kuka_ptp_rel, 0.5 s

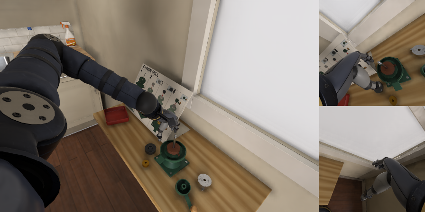R joints 112 12 -73 83 -107 102 -112, 547 18 549, 0 0 -100, 100 0 0, 96, tips 15 -12 123, 21 106 124, 4 106 125, -13 107 122, -28 104 102. L joints 51 94 -80 122 36 -49 77, 418 459 162, 0 1 -100, -92 -40 0, 69, tips 15 -5 125, 24 -88 126, 7 -88 125, -10 -41 66, -21 -39 59. Torso joints 869. Camera 195 12 661, 30 75 -59, 94 -34 5

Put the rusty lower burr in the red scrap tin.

R: PTP_REL {A1 0.02, A2 -0.08, A3 -0.02, A4 -0.06, A5 -0.01, A6 0.00, A7 0.01}
L: PTP_REL {A1 -1.82, A2 -5.96, A3 0.74, A4 -2.83, A5 -2.29, A6 0.73, A7 -1.51}
L: GRIP(68.7)
